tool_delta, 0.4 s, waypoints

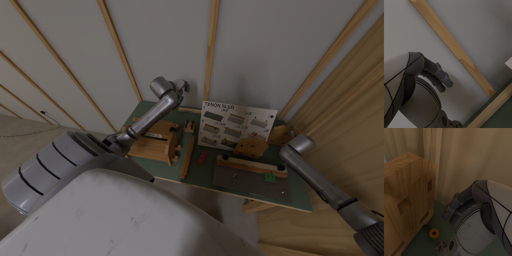R 572 676 390, -8 91 40, 100 9 -1, 37, tips 14 25 133, 25 78 135, 7 78 135, -11 43 71. L -48 477 630, 12 94 33, -42 35 -84, 60, tips 12 -13 134, 25 -89 136, 7 -89 136, -11 -43 71. Base. Head 33 51. Camera 1582, 0 78 62, 100 0 0

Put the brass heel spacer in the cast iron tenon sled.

R495519531500500499490t500505500i500496500m500497500r500500500 L500500500500500500501t500500500i500500500m500500500r500500500 B500500500
